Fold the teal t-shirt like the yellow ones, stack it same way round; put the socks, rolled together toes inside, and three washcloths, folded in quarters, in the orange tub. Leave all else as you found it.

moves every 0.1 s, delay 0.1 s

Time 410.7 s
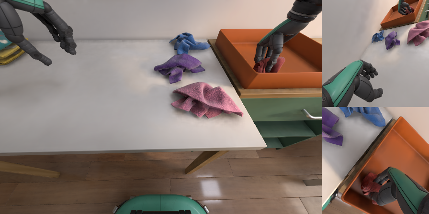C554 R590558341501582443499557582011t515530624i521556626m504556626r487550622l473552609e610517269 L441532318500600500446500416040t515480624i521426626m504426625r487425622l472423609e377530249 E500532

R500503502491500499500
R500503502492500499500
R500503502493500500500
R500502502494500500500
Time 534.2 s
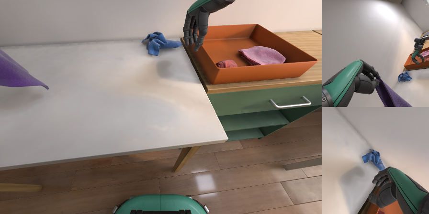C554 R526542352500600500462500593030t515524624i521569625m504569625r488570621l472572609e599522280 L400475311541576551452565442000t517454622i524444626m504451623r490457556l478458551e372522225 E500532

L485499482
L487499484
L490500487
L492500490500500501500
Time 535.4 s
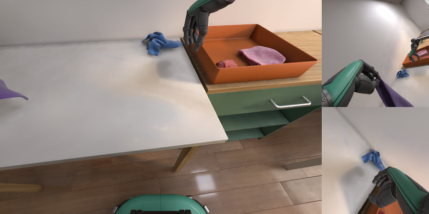C554 R526542352500600500462500593030t515524624i521569625m504569625r488570621l472572609e599522280 L392475301540576550452565441000t517454622i524444626m504451623r490457556l478458551e372524222 E500532

L509505510
L509507510499500501500
L509508511
L510509511499500501500
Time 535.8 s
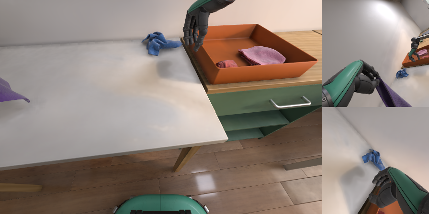C554 R526542352500600500462500593030t515524624i521569625m504569625r488570621l472572609e599522280 L395477305540577549451563440000t517454622i524444626m504451623r490457556l478458551e372524222 E500532

L511511512498500501500
L511512513498500501500
L511513513498500501500
L511515513498500502500
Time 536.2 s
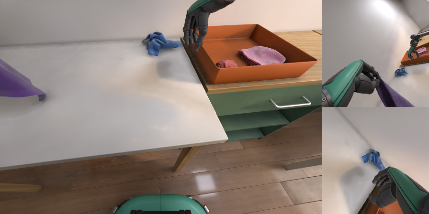C554 R526542352500600500462500593030t515524624i521569625m504569625r488570621l472572609e599522280 L399482310539579547450561438000t517454622i524444626m504451623r490457556l478458551e372524223 E500532

L511515513
L512516514498500502500
L512516514
L512516515498501501500
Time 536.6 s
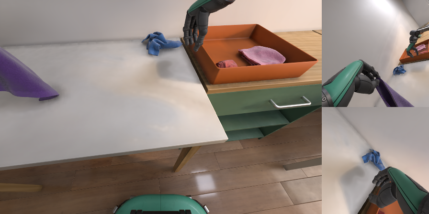C554 R526542352500600500462500593030t515524624i521569625m504569625r488570621l472572609e599522280 L403488315537581546449559437000t517454622i524444626m504451623r490457556l478458551e372525223 E500532

L512517514498500502500
L512518514498500502500
L512517514498500502500
L512517514498500502500
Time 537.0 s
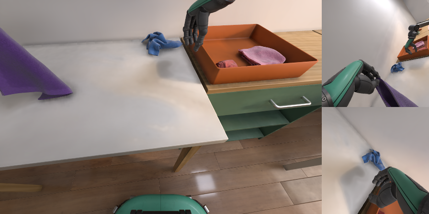C554 R526542352500600500462500593030t515524624i521569625m504569625r488570621l472572609e599522280 L409496321535584543447555435000t517454622i524444626m504451623r490457556l478458551e372524225 E500532

L513517514498500502500
L512517515498500502500
L511516514498500502500
L512516514498500502500
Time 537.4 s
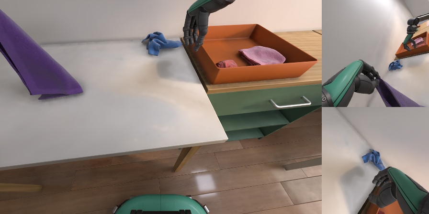C554 R526542352500600500462500593030t515524624i521569625m504569625r488570621l472572609e599522280 L414504328532586540446551433000t517454622i524444626m504451623r490457556l478458551e372523227 E500532

L512516513498500501500
L511516513498500502500
L510515512498500502500
L510514512498500502500
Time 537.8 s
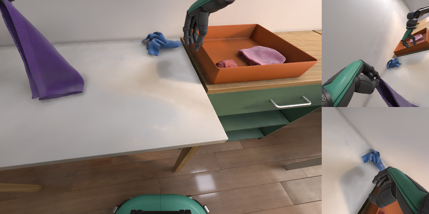C554 R526542352500600500462500593030t515524624i521569625m504569625r488570621l472572609e599522280 L419512335530588536444547432000t517454622i524444626m504451623r490457556l478458551e373521231 E500532

L510513511498500501500
L509513510498500501500e501499510
L508511510498500501500e501500510
L507510509499500502500e501499509
